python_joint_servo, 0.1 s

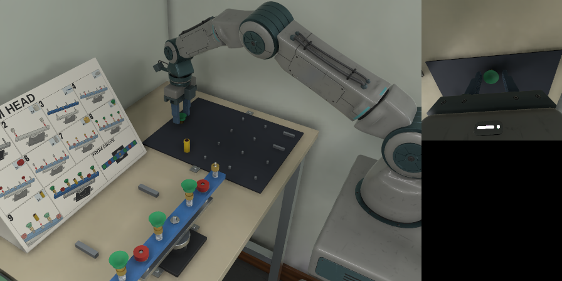R joints 2 62 -18 63 19 58 -20, 711 -118 26, -1 0 -100, -1 -100 0, 46. Torso joints 566. Base. Camera 97 761 738, 40 -69 -60, -86 -51 2
arm.servo_j([0.027, 1.086, -0.311, 1.094, 0.328, 1.015, -0.348])
arm.gripper.move(0.046)
torso.move(0.566)
base.move(0.000, 0.000, 0.000)

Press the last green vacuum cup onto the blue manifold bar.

arm.servo_j([0.026, 1.086, -0.310, 1.099, 0.328, 1.009, -0.347])
